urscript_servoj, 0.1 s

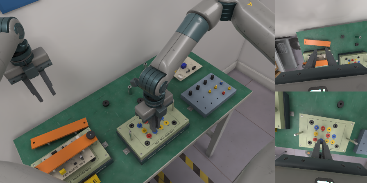R joints 106 7 -109 115 -83 68 -80, 447 52 97, 0 0 -100, 6 -100 0, 10. L joints 111 41 -103 76 105 -94 38, 697 335 260, 0 0 -100, 6 -100 0, 35. Torso joints 658. Base. Camera 106 295 819, 56 -31 -77, -56 -83 -7
servoj([1.8416, 0.1259, -1.9018, 2.0094, -1.4445, 1.1936, -1.3910]) # right
rq_move(234) # right
servoj([1.9314, 0.7130, -1.7986, 1.3316, 1.8244, -1.6414, 0.6599]) # left
rq_move(184) # left
set_torso([0.658])
set_base([0.000, 0.000, 0.0000])

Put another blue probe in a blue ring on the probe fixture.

servoj([1.8296, 0.1238, -1.9119, 2.0082, -1.4606, 1.1868, -1.3866]) # right
rq_move(254) # right
set_base([0.000, 0.000, 0.0003])
